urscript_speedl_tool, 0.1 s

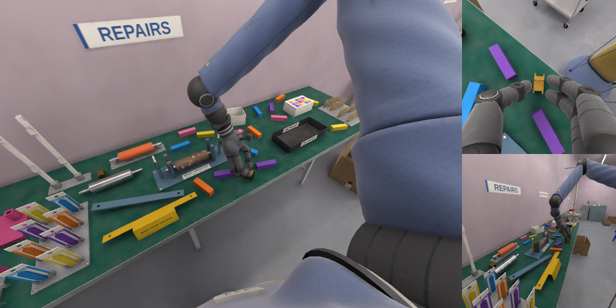R 66 547 462, 45 87 -19, -37 -2 -93, 27, tips 0 -25 177, 15 24 178, -15 24 178. Base. Camera 1369, 0 71 71, 100 0 0

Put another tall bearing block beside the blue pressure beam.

speedl(in_tool([0.060, 0.010, -0.155, -0.02, -0.06, -0.22]), a=5)
rq_move(211)
set_thumb([0.000, 0.000, 0.000])
set_index([0.000, 0.000, 0.000])
set_middle([0.000, 0.000, 0.000])
set_base([0.000, 0.000, 0.00])
